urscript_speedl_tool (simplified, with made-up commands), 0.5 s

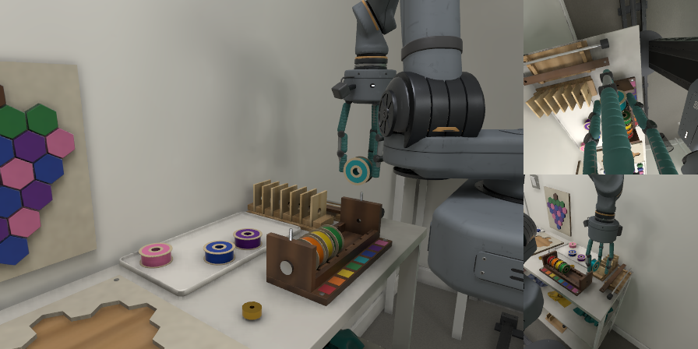R 216 164 768, 0 100 1, 99 1 -15, 67. Base. Camera 308, 0 23 97, 100 0 0

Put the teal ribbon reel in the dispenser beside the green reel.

speedl(in_tool([-0.170, -0.065, -0.030, 0.01, -0.01, -0.02]), a=5)
rq_move(129)
set_base([0.000, 0.000, 0.000])
